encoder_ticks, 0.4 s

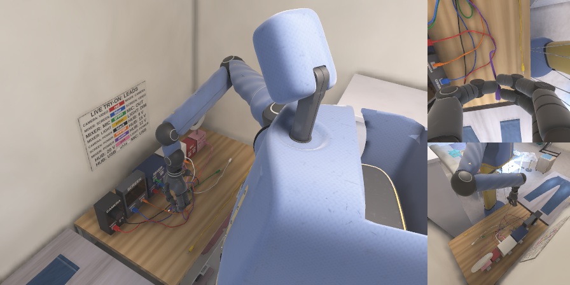R joints 74 64 -102 133 -72 -22 4, 461 -313 186, 0 6 -100, -88 47 3, 0, tips 0 -13 159, 15 4 160, -15 13 160. Torso joints 915. Base. Camera 96 514 1234, 19 -76 -61, -96 -28 4
2892,2775,884,3564,1232,1800,2090,0,0,-13,159,15,4,160,-15,13,160,915,0,0,2048

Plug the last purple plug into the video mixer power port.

2897,2873,893,3528,1268,1838,2150,0,0,-2,152,15,-4,155,-15,4,156,914,0,0,2048
